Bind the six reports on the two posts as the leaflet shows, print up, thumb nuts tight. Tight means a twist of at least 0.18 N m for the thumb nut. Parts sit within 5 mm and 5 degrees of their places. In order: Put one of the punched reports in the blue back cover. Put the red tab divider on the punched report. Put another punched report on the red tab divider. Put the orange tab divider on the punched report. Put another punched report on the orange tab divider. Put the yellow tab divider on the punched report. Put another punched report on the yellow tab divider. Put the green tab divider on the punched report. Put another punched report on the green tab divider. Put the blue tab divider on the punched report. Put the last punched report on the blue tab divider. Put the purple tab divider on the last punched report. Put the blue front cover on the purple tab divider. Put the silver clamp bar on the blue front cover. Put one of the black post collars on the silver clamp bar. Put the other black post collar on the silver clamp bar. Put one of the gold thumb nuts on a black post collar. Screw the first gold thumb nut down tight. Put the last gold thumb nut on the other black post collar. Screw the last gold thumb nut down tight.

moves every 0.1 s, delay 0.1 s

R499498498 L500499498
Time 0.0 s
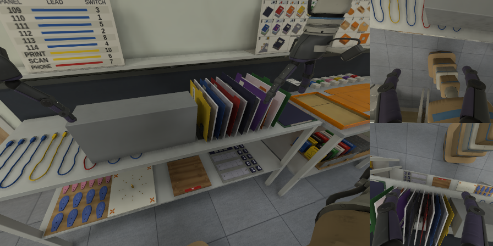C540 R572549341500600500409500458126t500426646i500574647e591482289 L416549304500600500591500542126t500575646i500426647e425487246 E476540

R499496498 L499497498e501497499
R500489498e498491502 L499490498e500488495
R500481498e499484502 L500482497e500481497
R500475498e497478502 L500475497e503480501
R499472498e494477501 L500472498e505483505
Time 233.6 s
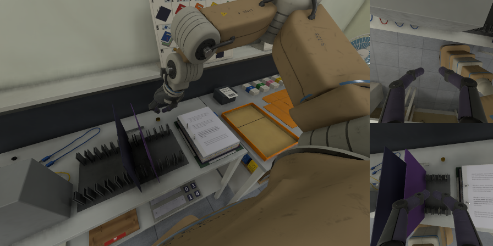C546 R471586346467587537589516543004t500489645i500509646e541508337 L373565228500600500580500560030t500524646i500477647e390491176 E463546

R450500474509499486500e413479451
R465509481507499490500e438499464
R481514488504499495500e464509481
R495511495
R501504499
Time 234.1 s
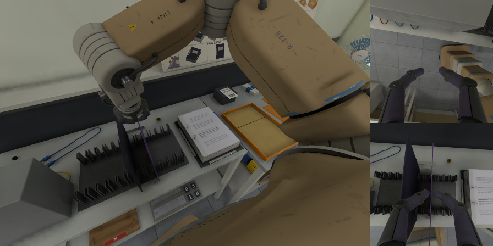C546 R455590338481587546590497544008t500487646i500512646e515504322 L373565228500600500580500560030t500524646i500477647e391491177 E463546

hold
R501499499500500500500
hold
R501500499
R502507500
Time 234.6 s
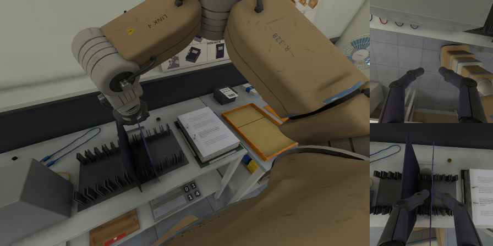C546 R455590338480587546590497544008t500487646i500512646e513505321 L373565228500600500580500560030t500524646i500477647e390491177 E463546

R503515501501500500500
R503517501
R503515500t500502500i500499500
R502511500t500501500
R502509500i500499500
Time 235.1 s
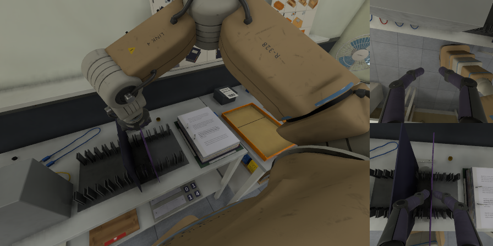C546 R455598338481586547590496544006t500488646i500511646e511509322 L373565228500600500580500560030t500524646i500477647e390491176 E463546

R502506500t500504498i500495498
R502504500t500501500i500500501
Rt500503499i500496499
Rt500506498i500492497
Rt500508497i500489495
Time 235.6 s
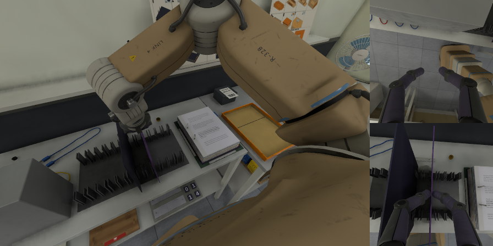C546 R455601338481586547590497544000t500492645i500507646e510511323 L373565228500600500580500560030t500524646i500477647e390491176 E463546

Rt500514493i500480489
Rt500520489i500471482
Ri500471482
Rt500520489i500471482
hold
hold
R502499499
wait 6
R503499500
R504499501
hold
hold
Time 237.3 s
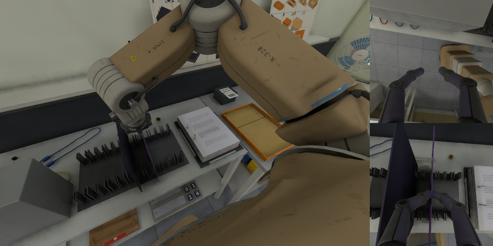C546 R456601338480586547590497544000t500494645i500506645e511511323 L373565228500600500580500560030t500524646i500477647e390491176 E463546

hold
R500491499499500500500
R500483499
R501474499
R501465499
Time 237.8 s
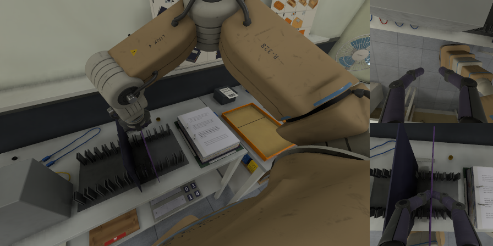C546 R456598338481587546590497544000t500494645i500506645e512509323 L373565228500600500580500560030t500524646i500477647e390491176 E463546

R501454500e510468484
R502448500e513465482
R504445500499501501500e517473489
R508451503498501503500
R521470511497500507500
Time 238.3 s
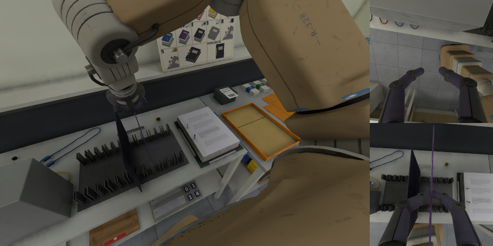C546 R456574338480587545590498544000t500494645i500506645e519494318 L373565228500600500580500560030t500524646i500477647e390491177 E463546

R533489517495500510500
R535500518495500510500
R530504514496500508500
R526505512496500508500
R527506512496500508500
